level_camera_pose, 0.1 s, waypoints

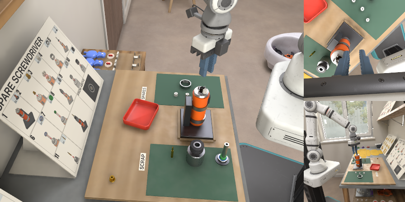R 162 529 677, 0 100 0, 75 0 66, 20. Camera 734, 1 70 72, 100 -1 0
R541632419500600500575500566020

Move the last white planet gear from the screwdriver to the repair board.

R540633405500600500575500566020
